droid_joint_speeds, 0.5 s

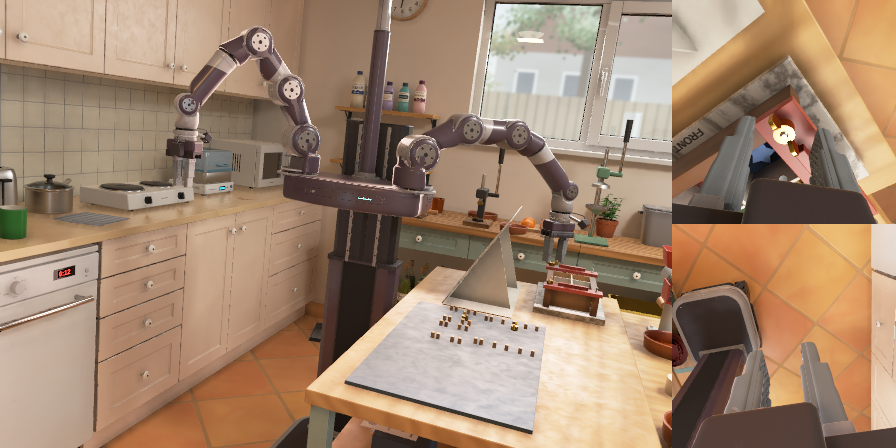R joints 44 23 5 115 1 37 -44, 319 -433 262, 0 0 -100, 0 -100 0, 27. L joints 127 59 19 55 0 48 97, -253 606 114, 0 0 -100, -69 72 -1, 44. Torso joints 870. Base. Camera 1740 576 486, -92 -34 -18, -36 93 10

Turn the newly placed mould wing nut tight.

[0.00, 0.00, 0.00, 0.00, 0.00, 0.00, 0.00, 0.72, 0.00, 0.00, 0.00, 0.00, 0.00, -0.01, 0.48, 1.00, 0.000, 0.000, 0.000, 0.000]
